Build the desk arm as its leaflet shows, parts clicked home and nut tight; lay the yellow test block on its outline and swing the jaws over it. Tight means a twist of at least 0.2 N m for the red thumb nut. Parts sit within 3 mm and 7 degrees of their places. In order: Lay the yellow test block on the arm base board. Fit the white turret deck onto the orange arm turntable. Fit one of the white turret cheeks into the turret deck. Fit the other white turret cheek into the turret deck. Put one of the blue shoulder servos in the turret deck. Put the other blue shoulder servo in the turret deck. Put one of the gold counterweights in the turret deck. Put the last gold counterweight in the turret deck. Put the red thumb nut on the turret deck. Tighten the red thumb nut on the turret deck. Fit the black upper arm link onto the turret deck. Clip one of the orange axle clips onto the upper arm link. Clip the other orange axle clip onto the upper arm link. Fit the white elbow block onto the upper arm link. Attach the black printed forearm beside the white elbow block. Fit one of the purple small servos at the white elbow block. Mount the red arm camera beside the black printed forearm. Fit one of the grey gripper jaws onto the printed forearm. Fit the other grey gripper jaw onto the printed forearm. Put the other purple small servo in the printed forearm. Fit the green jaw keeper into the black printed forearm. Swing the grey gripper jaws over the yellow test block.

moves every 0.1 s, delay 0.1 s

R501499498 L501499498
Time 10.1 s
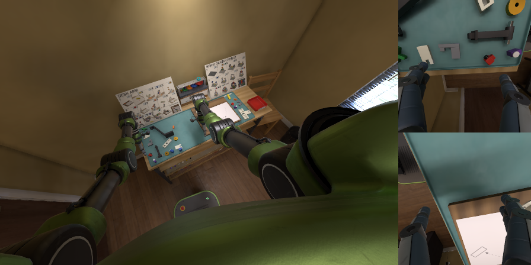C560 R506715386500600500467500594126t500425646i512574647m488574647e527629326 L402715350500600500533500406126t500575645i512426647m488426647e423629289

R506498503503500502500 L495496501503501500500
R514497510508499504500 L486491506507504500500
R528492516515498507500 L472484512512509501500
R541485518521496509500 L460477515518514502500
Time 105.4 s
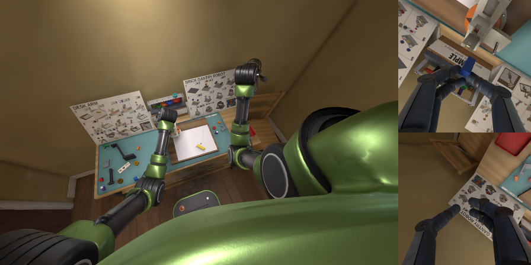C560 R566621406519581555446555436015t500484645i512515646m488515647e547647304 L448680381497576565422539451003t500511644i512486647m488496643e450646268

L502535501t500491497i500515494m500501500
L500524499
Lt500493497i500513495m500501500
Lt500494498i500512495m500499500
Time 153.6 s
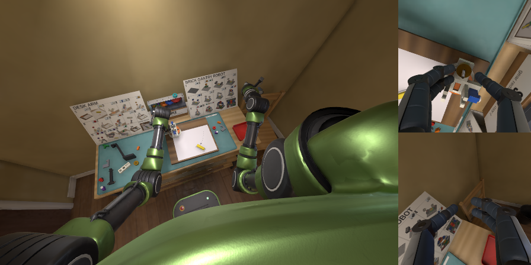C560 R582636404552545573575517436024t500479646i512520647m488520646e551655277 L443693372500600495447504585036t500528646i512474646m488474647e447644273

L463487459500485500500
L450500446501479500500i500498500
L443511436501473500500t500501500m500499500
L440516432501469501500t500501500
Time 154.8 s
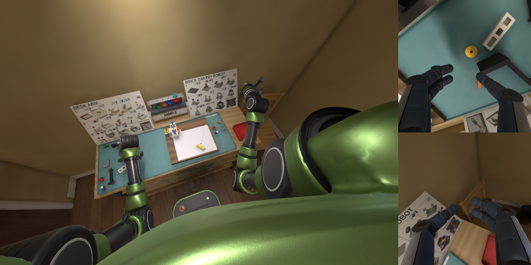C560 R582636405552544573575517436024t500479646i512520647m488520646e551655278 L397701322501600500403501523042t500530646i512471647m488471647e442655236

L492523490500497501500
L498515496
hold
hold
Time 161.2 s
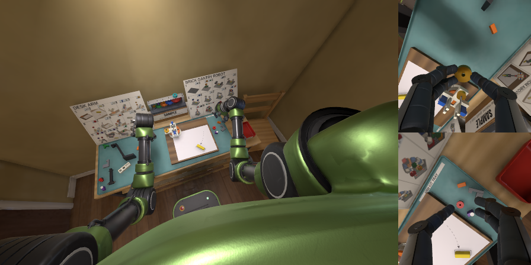C560 R534696389503600508589501454037t500473646i512526647m488526647e548652291 L429684356500600496432503573021t500519645i512479646m488481646e444649263

R488537495 L547502549501517500500
R495523497498499501500 L532511533501511500500
R498512498 L518519518
L507517506
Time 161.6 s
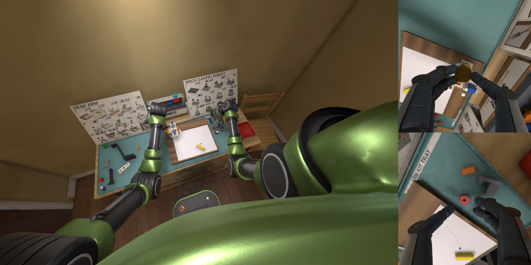C560 R530707387500600500590500456037t500473646i512526647m488526647e548651292 L442685370499600496446503584021t500519645i512479646m488481646e447644273

L502511501501501499500
hold
hold
hold
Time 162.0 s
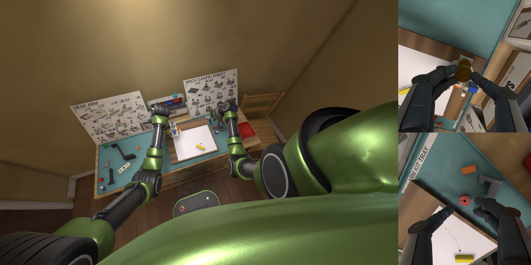C560 R530708387500600500590500456037t500473646i512526647m488526647e548651293 L444689372500600497447503585021t500519645i512479646m488481646e447644273

hold
Li500514495
hold
R499499498
R498499498 L499499498
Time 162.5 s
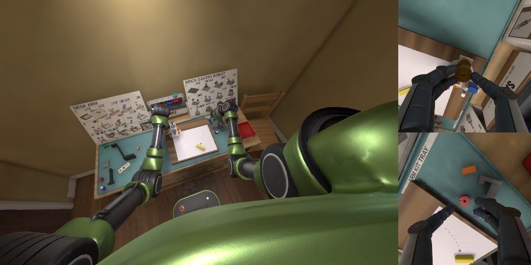C560 R530708387500600500590500456037t500473646i512526647m488526647e548651293 L444689372500600497447503585021t500519645i512479646m488481646e447644273

hold
hold
hold
hold
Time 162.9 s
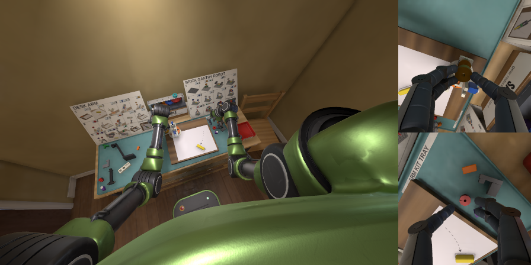C560 R529708387500600500590500456037t500473646i512526647m488526647e548651292 L443689372500600497447503585021t500519645i512479646m488482646e447644273

hold
L500502499
L500504499
L500506499
L500506499
L499506499
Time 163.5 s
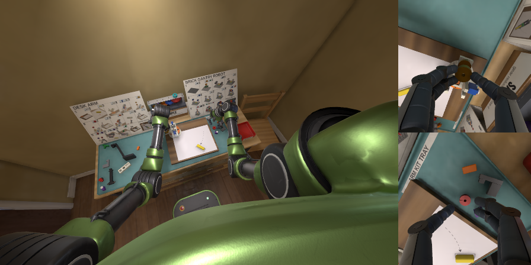C560 R529708387500600500590500456037t500473646i512526647m488526647e548651292 L444690372500600497447503585021t500519645i512479646m488482646e447644273

L499506499
L499506499
L500506499
L500506499
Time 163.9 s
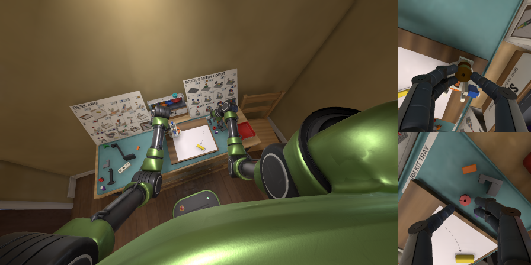C560 R529708387500600500590500456037t500473646i512526647m488526647e548651292 L443693372500600497447503585021t500519645i512479646m488482646e447644272

L500506498
L500506498
L500506498
L499506499
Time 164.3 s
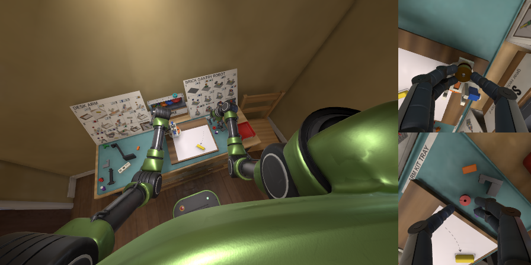C560 R529708387500600500590500456037t500473646i512526647m488526647e548651292 L444695372500600497447503585021t500519645i512479646m488482646e447644272

L499506499
L499506499
L500505499
hold
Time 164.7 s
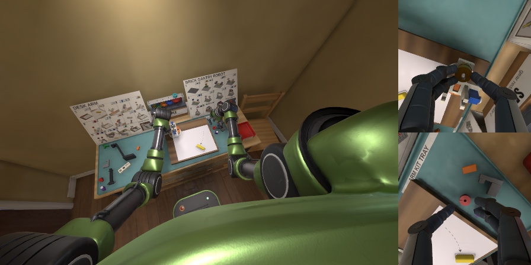C560 R529708387500600500590500456037t500473646i512526647m488526647e548651292 L443697372500600497447503585021t500519645i512479646m488482646e447644272

Lt500487496
L500499499
hold
hold
hold
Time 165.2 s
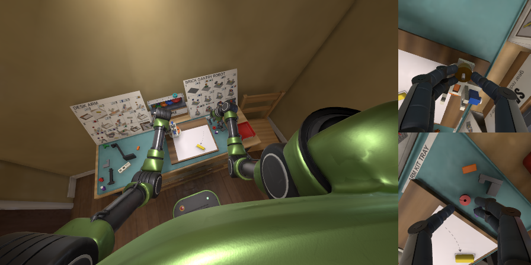C560 R529708387500600500590500456037t500473646i512526647m488526647e548651293 L444697372500600497447503585021t500519645i512480646m488482646e447644272

hold
hold
R500489498 Lt500490497i500510497m500509497
R500482498 Lt500496499i500503499m500503499
R500490498 Lt500501500i500499500m500499500
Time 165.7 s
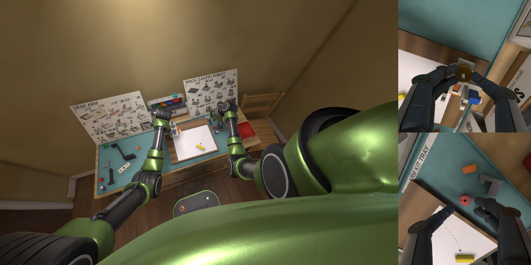C560 R529707387500600500590500456037t500473646i512526647m488526647e548651292 L444697372500600497447503585022t500520645i512480646m488482646e447644272

R499504498 L499498498t500502500i500498500m500498500
R499511498 L499491499t500503500i500497500m500497500
L499481499t500504500i500496500m500496500
L498471499500499500500t500505500i500496500m500494500
